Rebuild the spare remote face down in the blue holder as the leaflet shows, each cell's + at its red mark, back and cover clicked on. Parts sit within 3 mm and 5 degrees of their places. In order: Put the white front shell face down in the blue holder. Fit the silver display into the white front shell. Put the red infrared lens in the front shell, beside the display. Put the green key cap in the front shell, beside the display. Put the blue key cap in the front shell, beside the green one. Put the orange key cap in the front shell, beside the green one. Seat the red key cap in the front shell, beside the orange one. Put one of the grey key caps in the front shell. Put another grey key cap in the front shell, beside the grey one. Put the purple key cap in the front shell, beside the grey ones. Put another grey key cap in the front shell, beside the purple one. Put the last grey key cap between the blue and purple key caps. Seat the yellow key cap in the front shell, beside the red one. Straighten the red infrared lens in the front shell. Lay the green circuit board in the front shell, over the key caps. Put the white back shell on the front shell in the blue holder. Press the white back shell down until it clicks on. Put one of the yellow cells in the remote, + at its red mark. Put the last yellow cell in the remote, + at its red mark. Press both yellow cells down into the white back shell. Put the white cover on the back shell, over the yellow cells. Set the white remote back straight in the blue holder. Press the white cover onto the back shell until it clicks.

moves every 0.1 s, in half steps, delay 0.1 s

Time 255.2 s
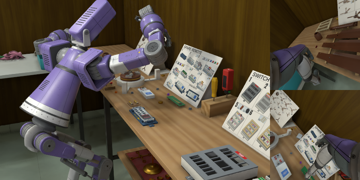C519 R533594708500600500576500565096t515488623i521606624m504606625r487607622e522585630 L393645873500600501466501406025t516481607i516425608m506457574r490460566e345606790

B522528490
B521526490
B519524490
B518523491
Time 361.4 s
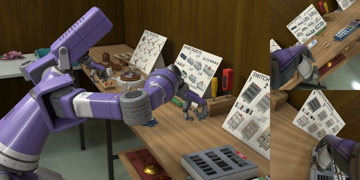C519 R558638545501598481600500506009t518530606i518564608m506544574r490540566e498596486 L441642691501600501404501473007t517469606i518437608m506457574r490459566e348620676

L409488521e443514438
L437490516499502501500e463496458
L464494508
L487498503
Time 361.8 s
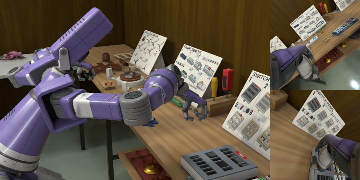C519 R558638545501598481600500506009t518530606i518564608m506544574r490540566e498596486 L427639694501600500403501475007t517469606i518437608m506457574r490459566e339622667

hold
hold
hold
B500501500
B501503501
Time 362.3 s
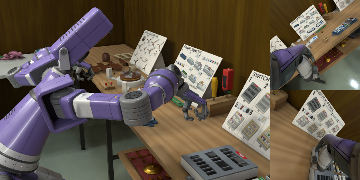C519 R558638545501598481600500506009t518530606i518564608m506544574r490540566e498596486 L426639694501600500403500475007t517469606i518437608m506457574r490459566e339622667

B502505503
B504508504
B505511505
B506513507
